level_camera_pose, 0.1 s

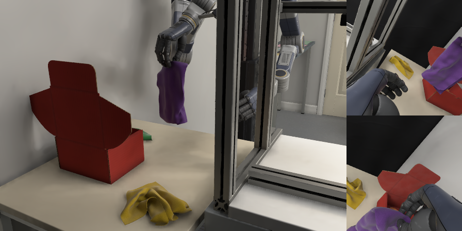R -14 221 1092, -16 98 -13, -76 -21 -61, 3, tips 15 40 122, 21 58 124, 4 59 124, -13 55 122, -28 57 110. L 174 389 1149, -92 38 9, 9 0 100, 50, tips 15 -14 124, 21 -79 125, 4 -79 125, -13 -80 122, -28 -81 110. Base. Camera 549, -1 34 94, 100 3 0
R497555523484598487424479439003t500500500i500500500m500500500r500500500l500500500 L543597537408538509509500600050t500500500i500500500m500500500r500500500l500500500 B500500500

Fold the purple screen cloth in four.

R497555523483598488419479445001t501501500i500499500m500500501l500501500
